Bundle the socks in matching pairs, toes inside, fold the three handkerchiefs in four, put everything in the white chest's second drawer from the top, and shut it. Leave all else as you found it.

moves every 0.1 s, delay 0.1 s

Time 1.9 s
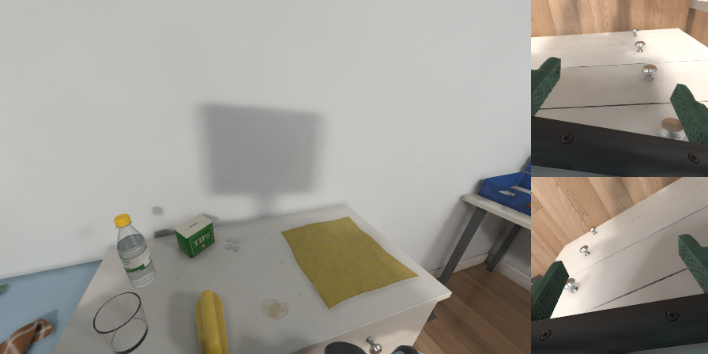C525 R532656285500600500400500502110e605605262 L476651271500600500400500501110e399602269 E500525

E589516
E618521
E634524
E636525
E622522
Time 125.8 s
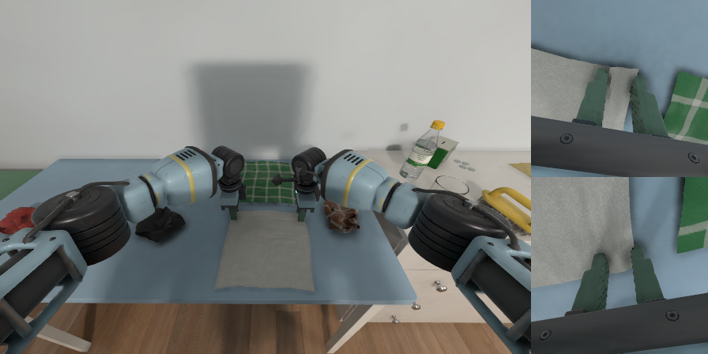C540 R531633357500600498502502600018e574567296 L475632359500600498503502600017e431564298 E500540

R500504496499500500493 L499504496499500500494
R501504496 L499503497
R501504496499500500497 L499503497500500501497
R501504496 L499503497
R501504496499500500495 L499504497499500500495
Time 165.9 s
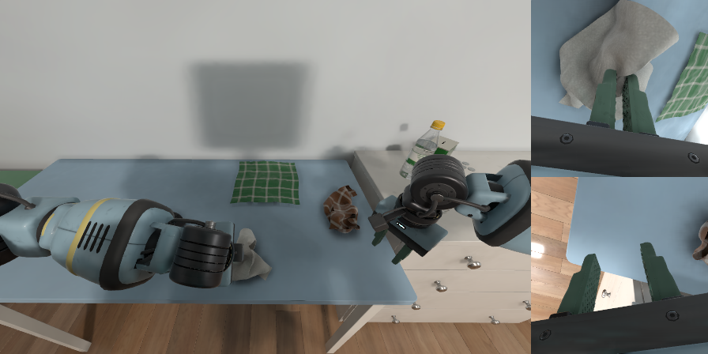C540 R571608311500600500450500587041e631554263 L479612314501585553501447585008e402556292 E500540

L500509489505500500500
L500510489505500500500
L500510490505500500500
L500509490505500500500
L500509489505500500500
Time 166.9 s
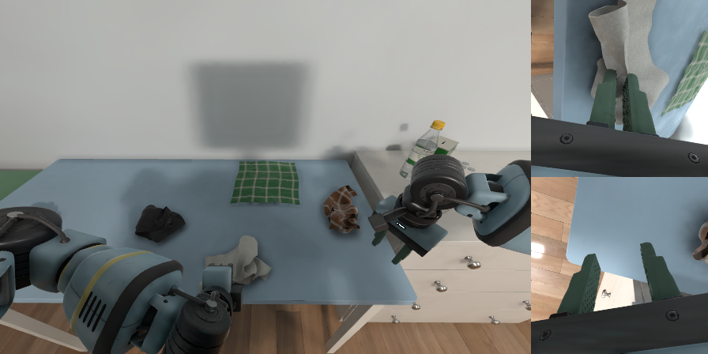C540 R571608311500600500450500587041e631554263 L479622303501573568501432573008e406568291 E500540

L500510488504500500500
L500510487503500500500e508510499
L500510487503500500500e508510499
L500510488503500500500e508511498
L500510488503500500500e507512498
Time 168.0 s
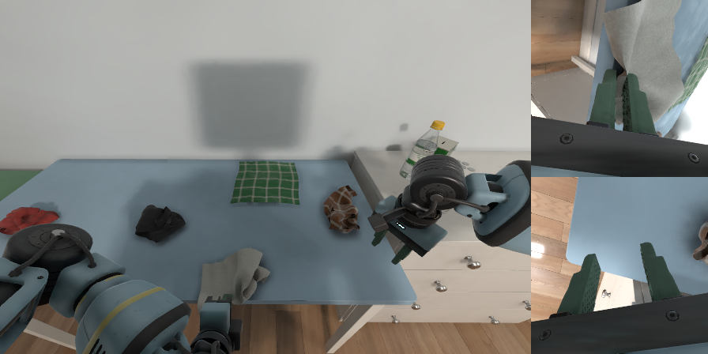C540 R571609311500600500450500587041e631554263 L479629294501567574501426567008e412577290 E500540

L500498501500500500505
L500498502
L500498502500500500510
L500498502
L500498502500500500510
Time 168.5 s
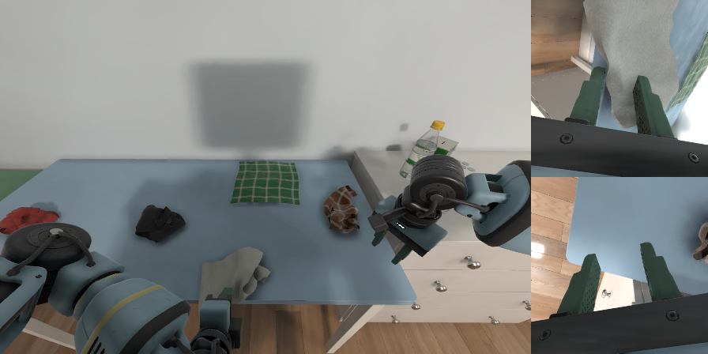C540 R571609311500600500450500587041e631554263 L479628294501567574501426567030e412577290 E500540

L500498503
L499498502
L499498501
L500499500500500500503
L500499495
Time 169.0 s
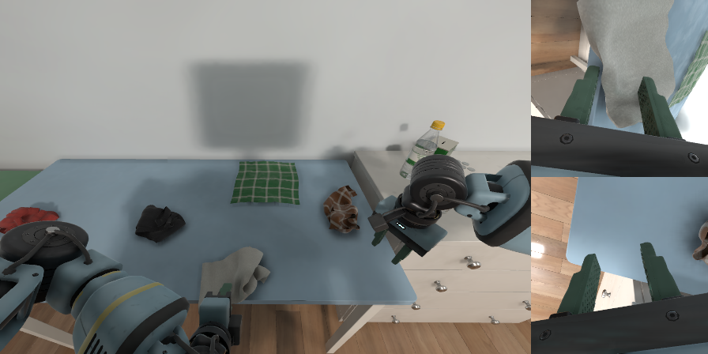C540 R571609311500600500450500587041e631554263 L479628295501567574501426567043e411576290 E500540

L500499489500500500503
L500499486
L500498486500500500504
L501498486
L501499488
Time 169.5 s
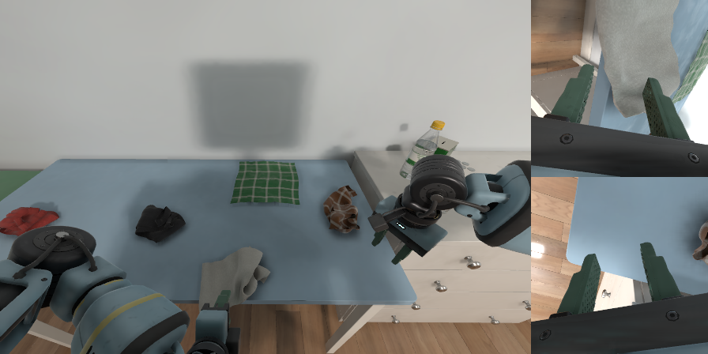C540 R571609311500600500450500587041e631554263 L478627289501567574501426567050e413579290 E500540

L500499493
hold
L500500500
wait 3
B497502500
B487507500
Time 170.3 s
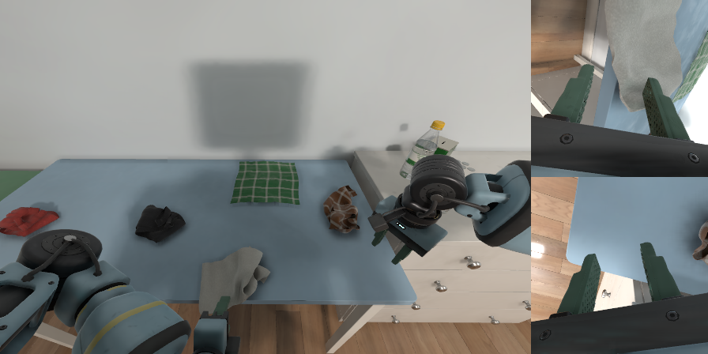C540 R571609311500600500450500587041e631554263 L479626287501567574501426567050e415581289 E500540

B474513500
B461519499
B452524499
B448527499
L499500499 B449526499
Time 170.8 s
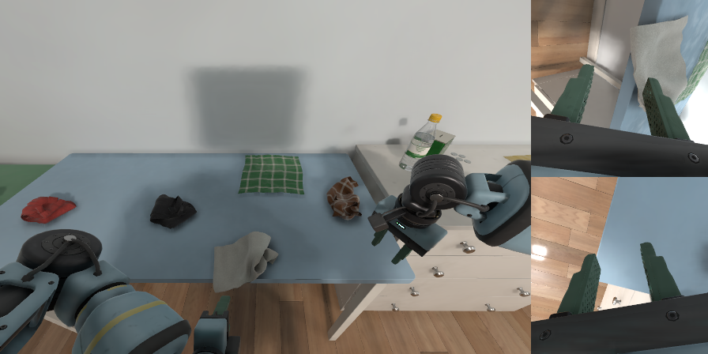C540 R571609311500600500450500587041e631554263 L479626287501567574501426567050e415580289 E500540

B454524499
B464519500
B476512500
B490505500
hold
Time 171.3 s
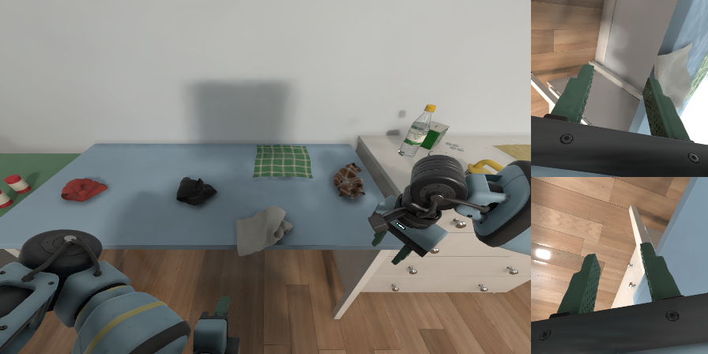C540 R571608311500600500450500587041e632554265 L479626287501567575500425567050e416581290 E500540

hold
hold
hold
hold
hold
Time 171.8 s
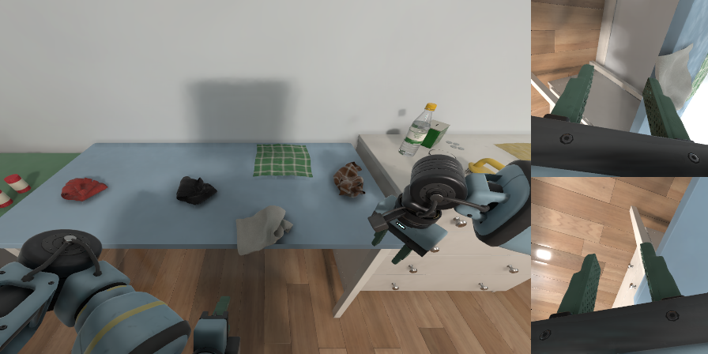C540 R571609311500600500450500587041e631554264 L479627287501567574501426567050e415581289 E500540

hold
L500495506495494499497
L501490512490488498496
L501488516488486497500
L501489516488486497500e497489504
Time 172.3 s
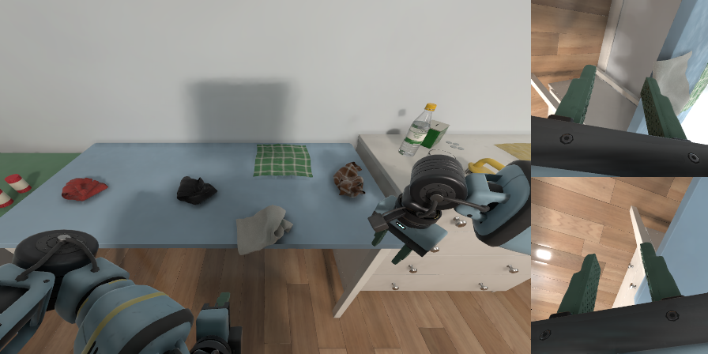C540 R571609311500600500450500587041e631554264 L479624289496572569494431572046e414580289 E500540

L501489515488486497500e500482508
L502488514489486497496e502479510
L502488514488486497500e501479509
L502487514488486497500e500478508
L501487514488486497500e500478507
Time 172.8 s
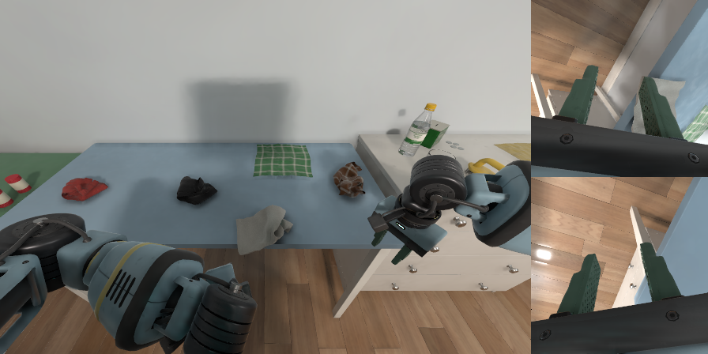C540 R571609311500600500450500587041e631554264 L479618297485586549470449581042e414572293 E500540

L502489514489486497500e500477507
L502493514490487495500e497480504
L503497515492488493497e495486501
L503500516492488493500e494494499
L503501517492488493500e495500499
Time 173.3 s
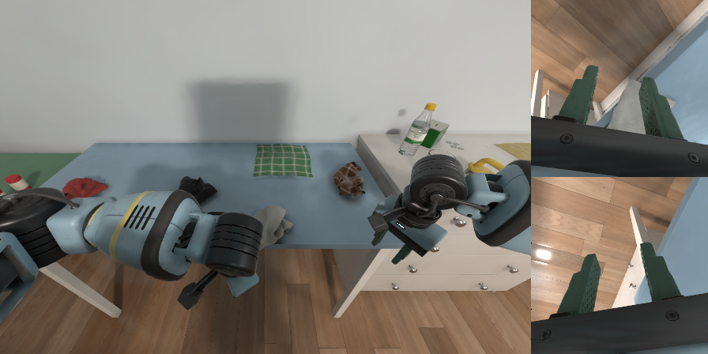C540 R571609311500600500450500587041e631554264 L481614305483595527447468578040e413561295 E500540

L503501517493488493500e496503498
L504501517493488493500
L504499517493488493500
L504501516493489493500
L504500516493488493500
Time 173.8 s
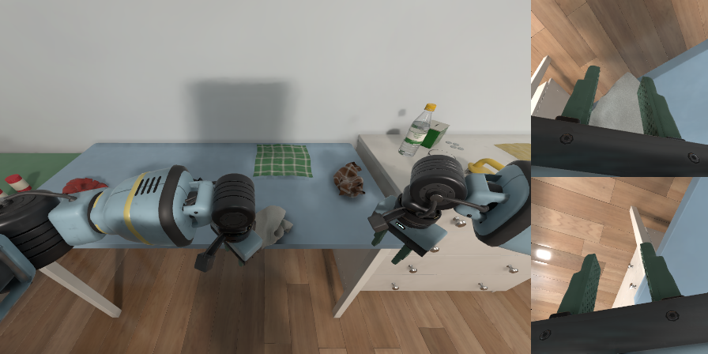C540 R571609311500600500450500587041e631554264 L483614314492599510427487567039e411563295 E500540

L504500515493489493500
L503499510496493496500
hold
L500500500500500500500
hold
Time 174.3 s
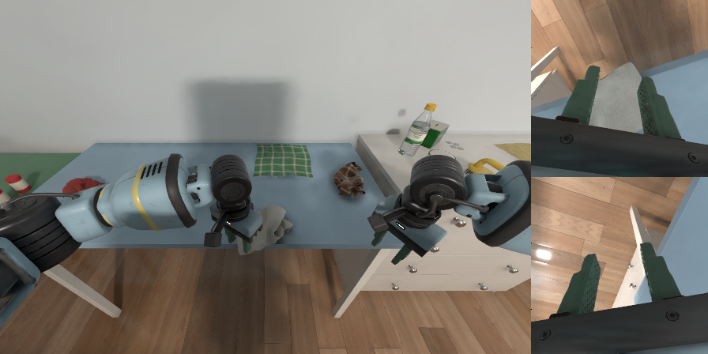C540 R571609311500600500450500587041e631554263 L484614320500600500417500556039e412564294 E500540

B501500500
B510500500
B524500500
B539501500
B549501500
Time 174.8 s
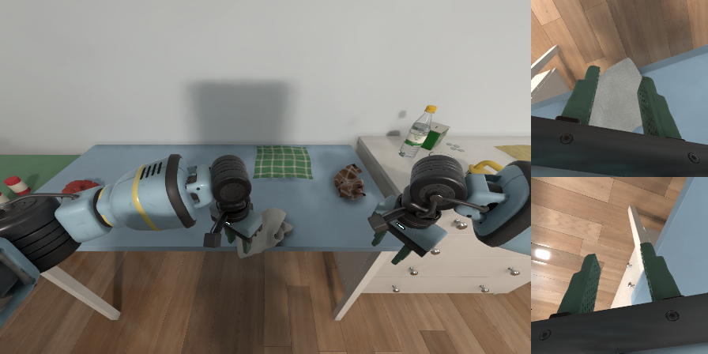C540 R571608312500600501450499587041e631554265 L484613320500600500417500556039e412565296 E500540

B552501500
B546500499
B533500499
B516500500
hold
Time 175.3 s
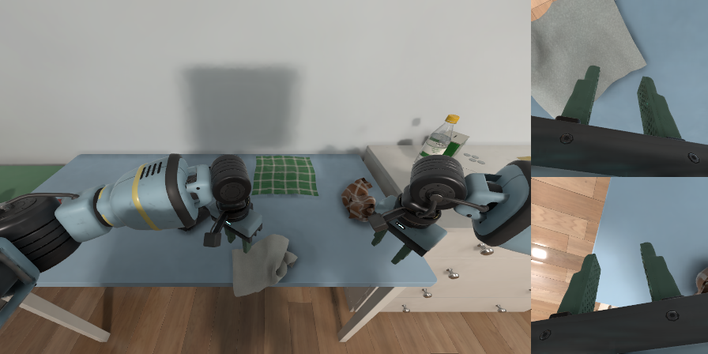C541 R571609311500600499451500587041e631554262 L484614319500600499417500556039e412564293 E500540

hold
hold
hold
hold
hold
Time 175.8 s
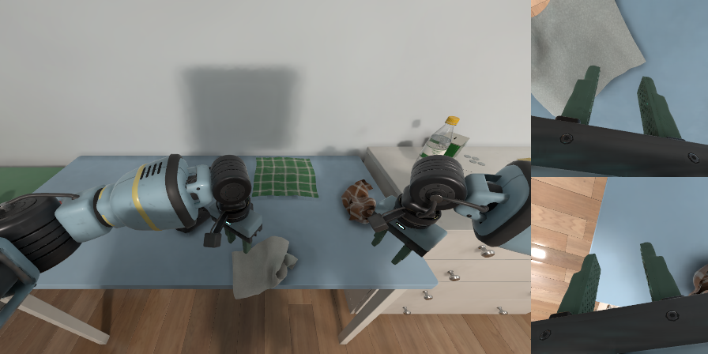C540 R571609311500600500450500587041e631554264 L484614320500600500417500556039e412564294 E500540

hold
L500512500
L499524501
L499530500
L499526500
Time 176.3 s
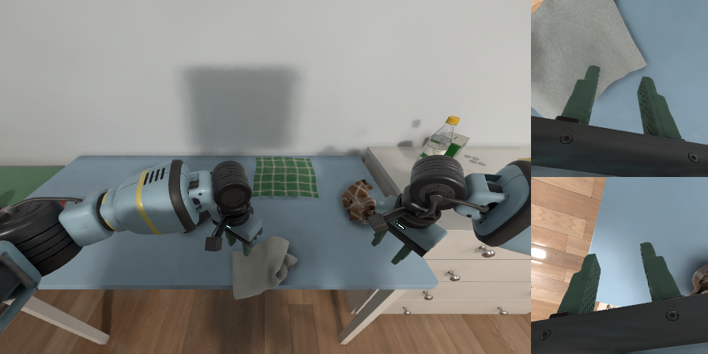C540 R571609311500600500450500587041e631554264 L484619320500600500417500556039e412567294 E500540

L499516500
L500505501
hold
hold
L499505501
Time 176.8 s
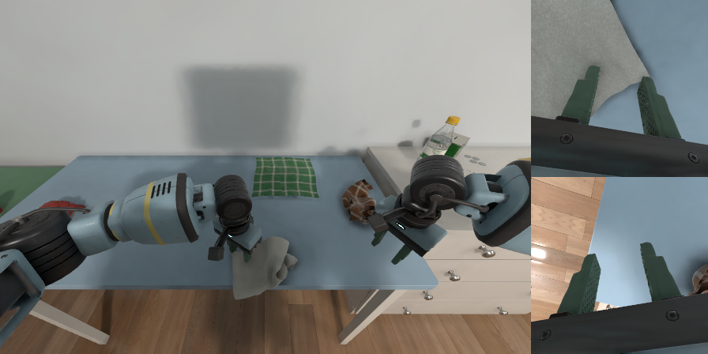C540 R571609311500600500450500587041e631554264 L484626320500600500417500556039e412571292 E500540

L498510502
L498512502
L498511503
L499507502
hold
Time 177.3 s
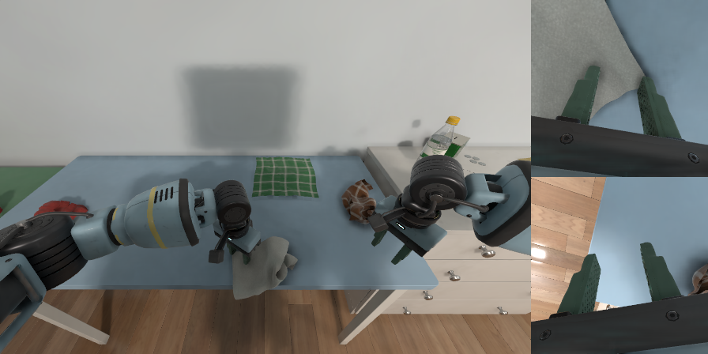C540 R571609311500600500450500587041e631554264 L483631321500600500417500556039e412573292 E500540

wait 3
L500501500
L500502500
L500504500
L500504500
L500504500
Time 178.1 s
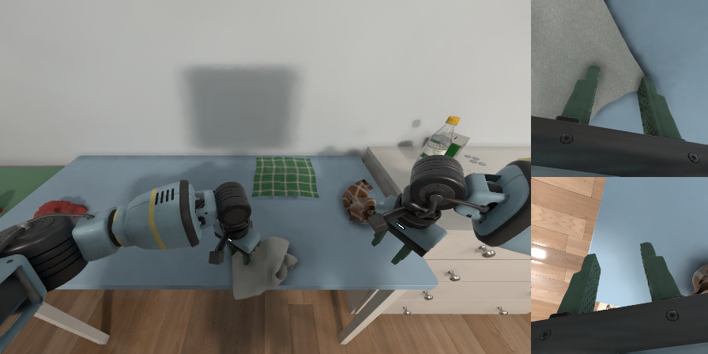C540 R571609311500600500450500587041e631554264 L483632321500600500417500556039e412573292 E500540

L500503500
L499504500
L499504500
hold
hold
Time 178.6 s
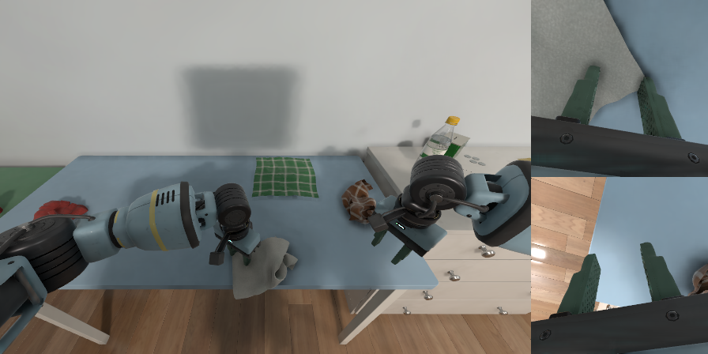C540 R571609311500600500450500587041e631554264 L483633321500600500417500556039e412574291 E500540

hold
hold
L499503500500500500496
hold
L499503500
hold
hold
L499504500
hold
L499503500
hold
hold
hold
L499504500
hold
hold
L499503500
hold
hold
hold
L499504500
hold
hold
L499503500
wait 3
L499504500
hold
hold
L499503500
